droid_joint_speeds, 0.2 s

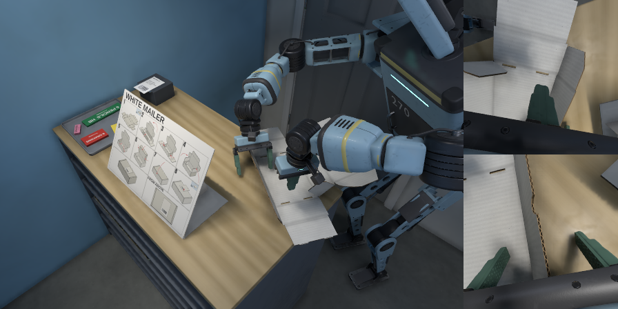R joints 108 26 -95 71 109 -58 -54, 605 -73 19, 2 50 -86, 100 0 2, 104. L joints 137 20 -120 88 -67 65 147, 547 93 101, 1 -8 -100, 100 -1 1, 0. Torso joints 401. Base. Camera 863 635 836, -17 -69 -71, -97 26 -2

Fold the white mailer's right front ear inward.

[0.00, 0.00, 0.00, 0.00, 0.00, 0.00, 0.00, 0.05, -0.17, -0.15, 0.01, -0.71, 0.05, 0.26, -0.49, 1.00, 0.000, 0.000, 0.000, 0.00]
